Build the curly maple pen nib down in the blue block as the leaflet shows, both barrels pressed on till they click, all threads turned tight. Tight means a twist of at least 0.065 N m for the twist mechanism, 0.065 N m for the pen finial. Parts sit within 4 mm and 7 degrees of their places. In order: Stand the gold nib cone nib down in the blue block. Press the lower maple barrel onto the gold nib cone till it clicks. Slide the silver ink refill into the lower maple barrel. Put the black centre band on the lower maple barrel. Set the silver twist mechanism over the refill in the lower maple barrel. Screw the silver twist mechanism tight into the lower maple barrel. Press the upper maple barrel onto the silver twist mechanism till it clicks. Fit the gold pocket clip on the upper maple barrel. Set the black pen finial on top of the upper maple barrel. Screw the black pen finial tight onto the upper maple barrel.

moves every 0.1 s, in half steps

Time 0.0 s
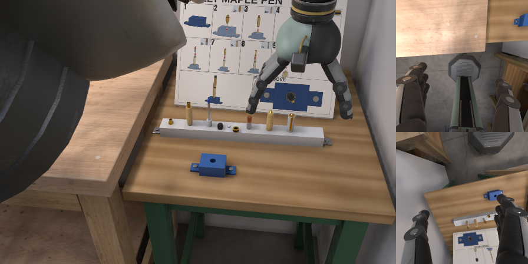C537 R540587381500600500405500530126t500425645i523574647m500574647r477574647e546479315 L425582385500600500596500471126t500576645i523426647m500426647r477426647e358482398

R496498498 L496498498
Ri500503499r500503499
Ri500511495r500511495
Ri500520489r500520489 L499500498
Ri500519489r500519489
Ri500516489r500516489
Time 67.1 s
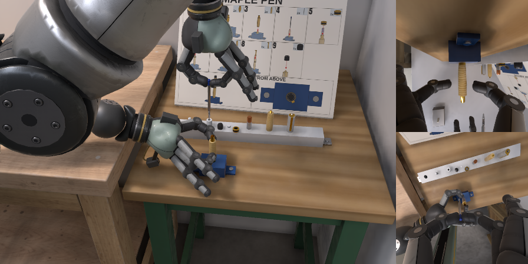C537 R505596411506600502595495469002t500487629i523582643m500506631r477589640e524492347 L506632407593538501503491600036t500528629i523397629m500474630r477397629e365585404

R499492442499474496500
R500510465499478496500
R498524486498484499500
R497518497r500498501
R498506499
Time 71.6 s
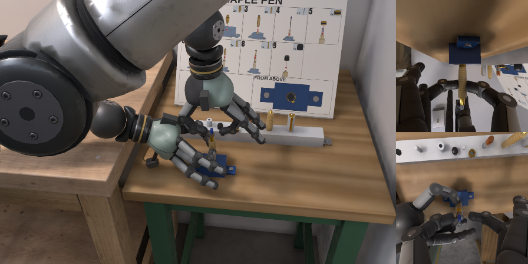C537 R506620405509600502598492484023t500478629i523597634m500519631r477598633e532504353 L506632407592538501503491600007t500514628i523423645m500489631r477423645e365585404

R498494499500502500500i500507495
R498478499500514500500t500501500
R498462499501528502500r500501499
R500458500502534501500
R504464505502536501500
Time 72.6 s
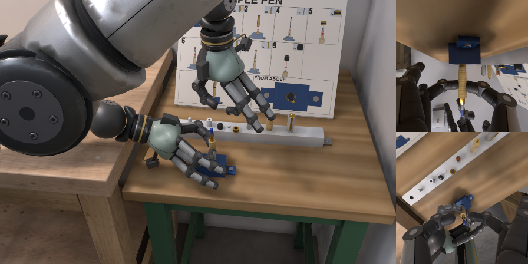C537 R511611414506600500575495434023t500479629i523602630m500519631r477602629e530502353 L506632407592538501503491600007t500514628i523423645m500489631r477423645e365585404

R519502536502536501500 L498498501
R519502536501536502500 Lt500485491m500529476
R519504536501536502500
R516508533502536501500
R513512528502534501500
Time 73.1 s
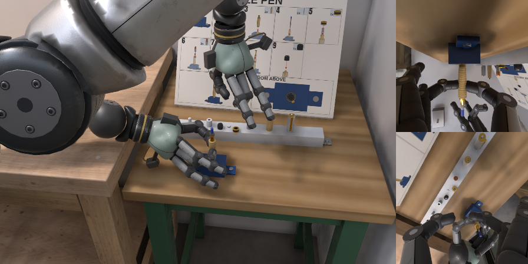C537 R517613425504600499548497412023t500479629i523602630m500519631r477602629e530505360 L506632407592538501503491600007t500514628i523423645m500489630r477423645e366585404

R511520522502534501500
R510526518502536501500
R508534512502536501500
R503538510502534501500
R502540508502536501500
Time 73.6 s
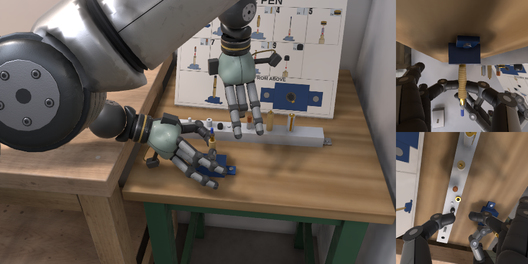C537 R519623429502600500517499401023t500479629i523602630m500519631r477602629e532511366 L506632407592538501503491600007t500514628i523423645m500489630r477423645e365585404

R504540507501536502500
R504538507501534502500
R504532505502528499500
R501518502502516499500
hold
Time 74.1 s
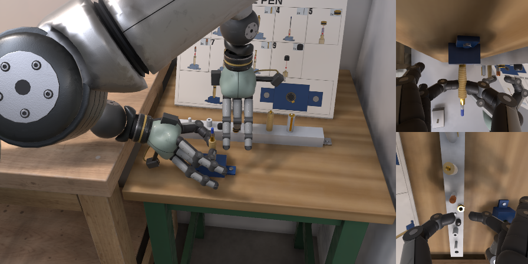C537 R520631431501600500492500400023t500479629i523602630m500519631r477602629e533517369 L506632407592538501503491600007t500514628i523423645m500489630r477423645e365585404

hold
hold
hold
R498510499
R497522497
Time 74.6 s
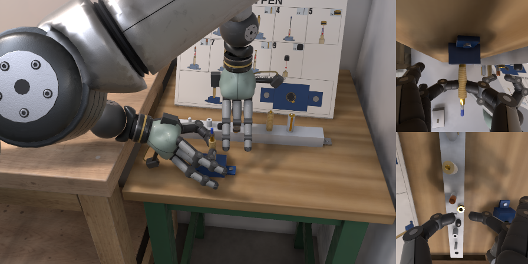C537 R520633431501600500493500400023t500479629i523602630m500519631r477602629e533518370 L506632407592538501503491600007t500514628i523423645m500489630r477423645e365585404

R497526497
R498522499
R499512498
hold
hold
hold
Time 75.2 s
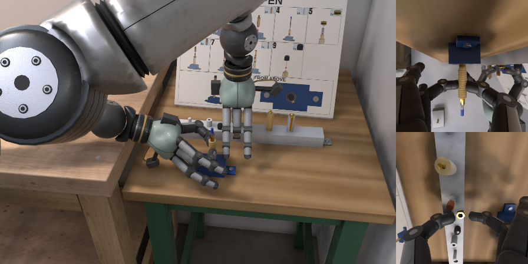C537 R520637431501600500493500400023t500479629i523602630m500519631r477602629e533520372 L506632407592538501503491600007t500514628i523423645m500489630r477423645e365585404

Rt500503500m500496500
Rt500505500m500495500
Rm500495500
Rt500504500m500495500
Rt500503500m500495500
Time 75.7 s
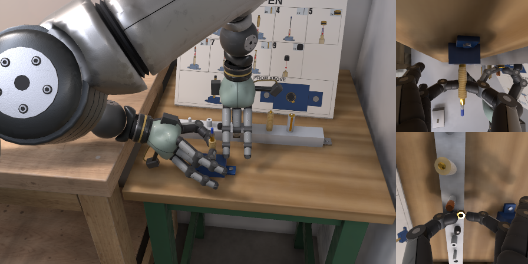C537 R520637431501600500493500400012t500484629i523602630m500513631r477602629e533520372 L506632407592538501503491600007t500514628i523423645m500489630r477423645e365585404

Rt500503500m500495500
Rt500504500m500495500
Rt500500499m500497498r500499501 Lt500485492m500529475
Rt500502498i500496503m500494496r500495505
Ri500494505r500494505
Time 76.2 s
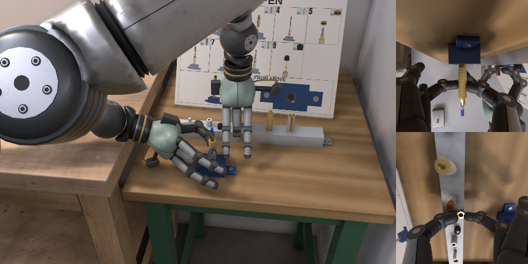C537 R520637431501600500493500400009t500484629i523600632m500511631r477600631e533520372 L506632407592538501503491600007t500514628i523423645m500489630r477423645e365585404

R498488499500496500500t500504498i500494505m500494497r500494505
R498470499500488500500i500494505r500495504
R498456499500478500500i500494505r500497502
R497452497500468500500i500494505
R497452497500464500500i500497502
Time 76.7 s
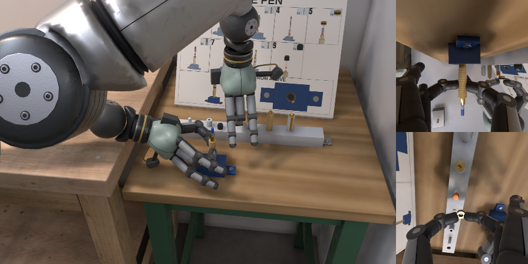C537 R520628431500600501512500401009t500484629i523591639m500511631r477589640e533516369 L506632407592538501503491600007t500514628i523423645m500489630r477423645e365585404

R496454495500464500500
R495458491500462500500
R492460488500462500500i500498501r500503498
R488466481499464498500
R484472474499464498500i500497502
